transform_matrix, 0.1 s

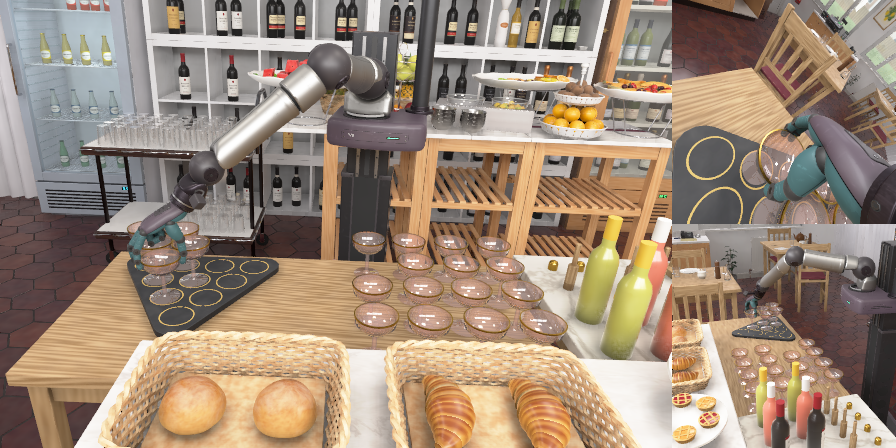R 612 -389 112, 0 -1 -100, 46 -89 1, 75, tips 15 1 124, 24 92 125, 6 92 125, -10 43 56, -22 42 51. Base. Camera 1530 151 639, -91 -14 -39, -17 98 4
matrix: 0.886 0.463 -0.004 0.612 0.463 -0.886 -0.011 -0.389 -0.009 0.007 -1.000 0.112; gripper: 0.075; thumb: 0.015 0.001 0.124; index: 0.024 0.092 0.125; middle: 0.006 0.092 0.125; ring: -0.010 0.043 0.056; little: -0.022 0.042 0.051
base: 0.000 0.000 0.000

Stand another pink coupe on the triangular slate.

matrix: 0.886 0.463 -0.004 0.612 0.463 -0.886 -0.010 -0.389 -0.008 0.007 -1.000 0.111; gripper: 0.078; thumb: 0.016 -0.001 0.124; index: 0.024 0.094 0.125; middle: 0.006 0.094 0.125
